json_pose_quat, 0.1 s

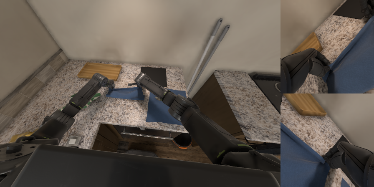R 619 72 935, -5 -1 -100, 98 20 -5, 0, tips 11 49 98, 18 46 105, 2 51 107, -11 41 102, -24 43 92. L 580 282 937, -11 -1 -99, -99 -1 11, 0, tips 10 -41 101, 18 -46 105, 4 -47 106, -11 -41 103, -23 -42 92. Base. Head 6 54. Camera 128 9 1540, 58 6 -81, 10 -100 0
{"right": {"position": [0.619, 0.072, 0.935], "rotation": [0.017, -0.634, -0.773, 0.019], "gripper": 0.000, "thumb": [0.011, 0.049, 0.098], "index": [0.018, 0.046, 0.105], "middle": [0.002, 0.051, 0.107], "ring": [-0.011, 0.041, 0.102], "little": [-0.024, 0.043, 0.092]}, "left": {"position": [0.580, 0.282, 0.937], "rotation": [0.039, 0.709, -0.703, -0.036], "gripper": 0.000, "thumb": [0.010, -0.041, 0.101], "index": [0.018, -0.046, 0.105], "middle": [0.004, -0.047, 0.106], "ring": [-0.011, -0.041, 0.103], "little": [-0.023, -0.042, 0.092]}, "base": [0.000, 0.000, 0.000], "head": [0.100, 0.948]}

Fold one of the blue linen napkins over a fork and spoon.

{"right": {"position": [0.623, 0.073, 0.933], "rotation": [0.016, -0.634, -0.773, 0.018], "thumb": [0.017, 0.065, 0.087], "index": [0.017, 0.029, 0.097], "middle": [0.004, 0.037, 0.100], "little": [-0.023, 0.043, 0.092]}, "left": {"position": [0.584, 0.281, 0.936], "thumb": [0.017, -0.065, 0.086], "index": [0.016, -0.028, 0.096], "middle": [0.004, -0.036, 0.100], "little": [-0.023, -0.043, 0.092]}}
